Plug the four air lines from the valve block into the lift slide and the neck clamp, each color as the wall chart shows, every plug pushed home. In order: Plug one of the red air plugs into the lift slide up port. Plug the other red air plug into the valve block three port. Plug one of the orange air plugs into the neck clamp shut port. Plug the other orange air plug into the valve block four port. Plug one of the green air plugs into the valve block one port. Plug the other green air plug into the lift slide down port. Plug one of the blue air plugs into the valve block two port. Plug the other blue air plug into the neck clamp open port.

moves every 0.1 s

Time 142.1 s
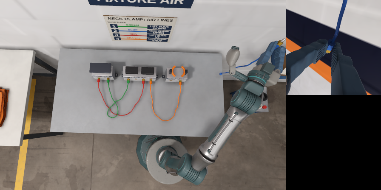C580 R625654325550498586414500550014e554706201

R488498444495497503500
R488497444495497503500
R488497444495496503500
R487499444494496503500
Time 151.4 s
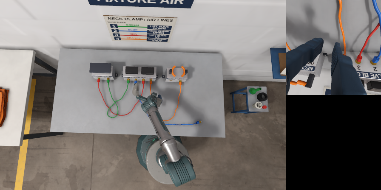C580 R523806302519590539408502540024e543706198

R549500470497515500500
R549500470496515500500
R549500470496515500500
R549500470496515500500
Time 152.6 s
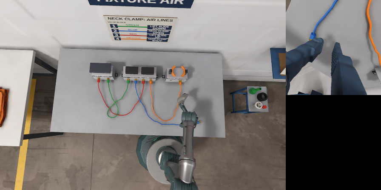C580 R586808265529595509452506588024e544706176

R537511478497513500500
R527515485498510500500
R516514492499507500500
R507511496499504499500
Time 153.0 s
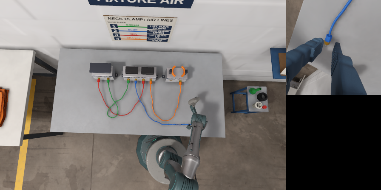C580 R598813259528596502466508594024e544705182

R502505498
R500501499
hold
hold
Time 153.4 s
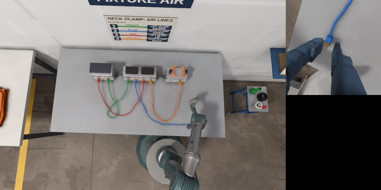C580 R599815258529596501467509594024e545705184

hold
R502503499500501500504
R504508499
R506514499500502500500
R507518499
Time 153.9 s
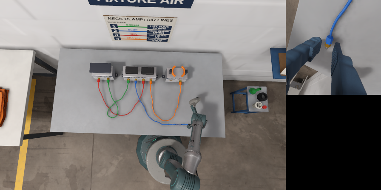C580 R600819258529596500469509595028e546705187

R506518499500501500500
R505515499
R503510498
R502505498
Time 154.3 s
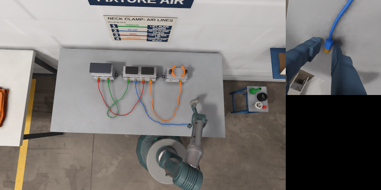C580 R603826259529596500470509595028e549705192

R500502499
hold
hold
R500499499501500500472
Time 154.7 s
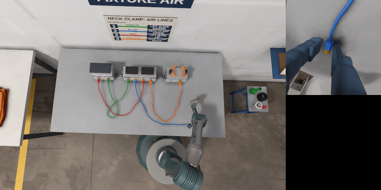C580 R603827259529596500470509595028e550705193

hold
R499499499500500500500
hold
hold
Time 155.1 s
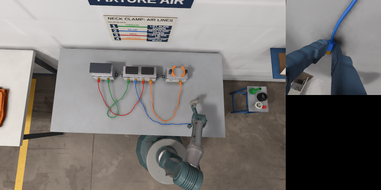C580 R603827259529596500470509595014e550705193

hold
R500498499
R499493499
R497485499500499500500
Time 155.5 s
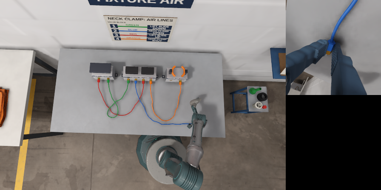C580 R603826259529596500470509595013e549705192

R492475503501495500500
R487468509501490500500
R481470517501485501500
R477476523501483501500
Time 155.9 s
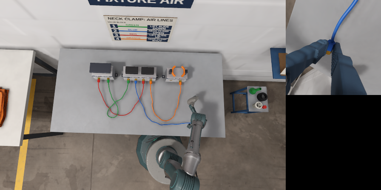C580 R597814263529596505457508590013e545705184

R474483527501482501500
R472488529501481502500
R471493530501481502500
R471495530502481502500
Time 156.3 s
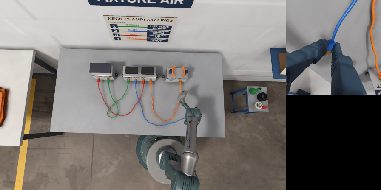C580 R587809273526596512437507577013e546705184

R471497530502482502500
R471497531502482502500
R470499531501481502500
R471500530501481502500
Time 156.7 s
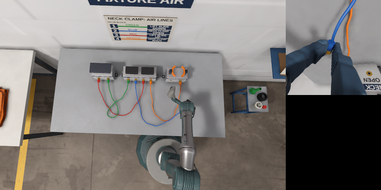C580 R573808288519596521416505554013e547705190

R471502530501481502500
R470502530501481502500
R470504530501481502500
R471506530501482502500
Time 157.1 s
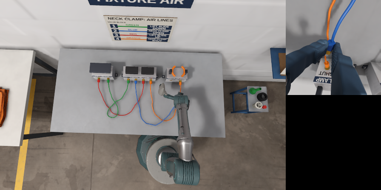C580 R560809301510596525404503528013e548706199

R474508530501482502500
R478509530501483502500
R485510529501486502500
R491510527501490502500
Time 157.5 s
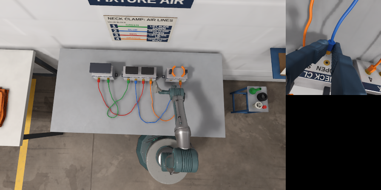C580 R550813314502596527400501504013e548708212

R497508520501495501500
R500504512
R500501505
hold
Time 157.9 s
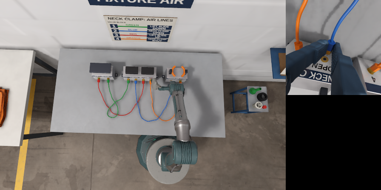C580 R549816321500596528400500499013e548710218

hold
hold
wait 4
R500499503
R500499507500499500500
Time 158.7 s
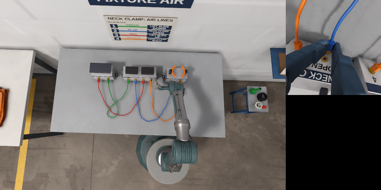C580 R549816322500596528400500499013e548710219

R500499508
R500498508
R500499507
R500499506
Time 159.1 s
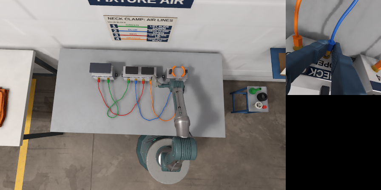C580 R549816326499596528400500499013e548711222

R500498506
R500498507
R500498510
R500498512
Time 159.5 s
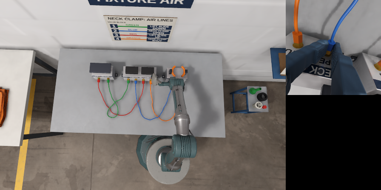C580 R550816328500596526400500499013e548712225

R500498512
R500499510
hold
hold
R500498505
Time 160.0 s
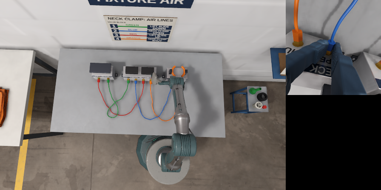C580 R550816329500597526400500499013e548713227

R499498501
R499498499
R499498497
hold
